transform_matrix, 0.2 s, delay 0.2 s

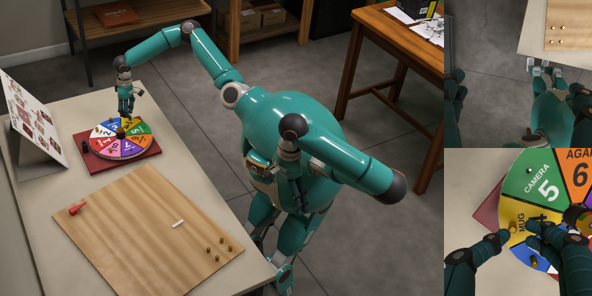R 312 -641 96, 2 5 -100, 81 59 4, 18, tips 0 -18 146, 12 17 147, -12 17 147. L 330 291 411, 0 0 -100, 0 -100 0, 126, tips 0 75 145, 12 -74 147, -12 -74 147. Base. Camera 1069 927 1426, -47 -58 -67, -79 61 3
right matrix: -0.591 0.807 0.018 0.312 0.807 0.589 0.045 -0.641 0.026 0.042 -0.999 0.096; gripper: 0.018; thumb: 0.000 -0.018 0.146; index: 0.012 0.017 0.147; middle: -0.012 0.017 0.147
left matrix: 1.000 0.001 -0.001 0.330 0.001 -1.000 -0.003 0.291 -0.001 0.003 -1.000 0.411; gripper: 0.126; thumb: 0.000 0.075 0.145; index: 0.012 -0.074 0.147; middle: -0.012 -0.074 0.147
base: 0.000 0.000 0.000

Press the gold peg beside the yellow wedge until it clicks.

right matrix: -0.591 0.806 0.018 0.321 0.806 0.590 0.046 -0.635 0.027 0.042 -0.999 0.075; thumb: 0.000 -0.019 0.146
